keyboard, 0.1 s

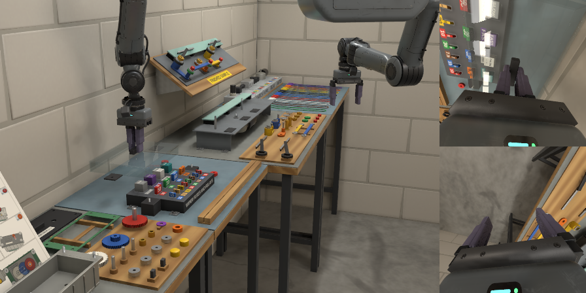R 486 435 2040, 0 100 0, -98 0 -21, 94. L -258 478 1572, 0 100 -1, -95 1 30, 15. Base. Camera 610, 0 29 96, 100 0 0

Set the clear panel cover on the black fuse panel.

L> d22 f1 s10 x15
